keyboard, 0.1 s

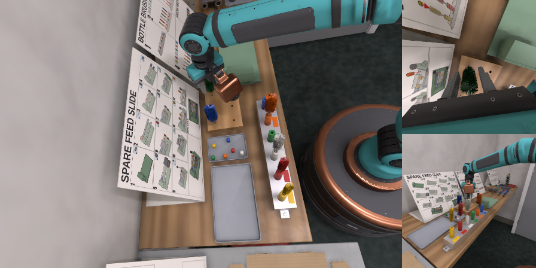R -88 652 504, 0 100 0, 85 0 53, 42. Camera 731, -16 89 44, 98 18 0

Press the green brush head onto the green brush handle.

-
